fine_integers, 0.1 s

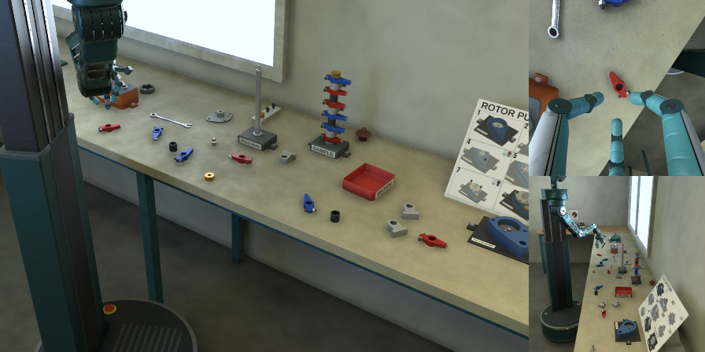R -115 496 107, 0 0 -100, -57 -82 0, 46, tips 0 -31 153, 27 15 152, -27 16 153. Base. Camera 596 -1373 1037, -8 84 -53, 99 10 2
-11535,49582,10669,29990,-9338,22,4583,0,-3114,15283,2681,1548,15244,-2732,1577,15255,0,0,0

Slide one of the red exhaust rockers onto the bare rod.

-11388,49505,9257,29657,-9518,388,4600,0,-3124,15281,2623,1548,15241,-2764,1545,15249,0,0,0
